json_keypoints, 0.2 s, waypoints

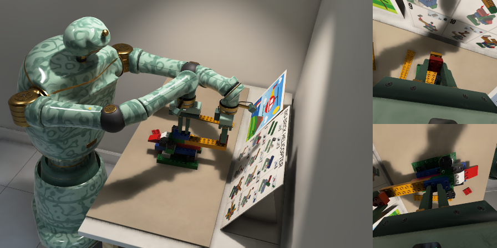R 531 124 142, 1 0 -100, -92 -40 -1, 13. L 672 185 141, 0 0 -100, 39 -92 0, 30. Base. Camera 1162 -914 1084, -41 69 -60, 83 56 7
{"right": {"points": [529.9, 124.7, 262.3, 546.2, 130.9, 142.4, 515.6, 117.5, 142.2]}, "left": {"points": [671.5, 185.0, 260.8, 681.6, 162.3, 140.7, 661.7, 208.7, 140.8]}, "base": [0.0, 0.0, 0.000]}

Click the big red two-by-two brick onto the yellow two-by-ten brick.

{"right": {"points": [530.2, 125.7, 253.8, 546.3, 131.5, 133.8, 515.7, 118.0, 133.7]}, "left": {"points": [671.3, 185.0, 261.0, 679.5, 166.9, 140.9, 663.6, 204.1, 141.0]}, "base": [0.0, 0.1, 0.000]}
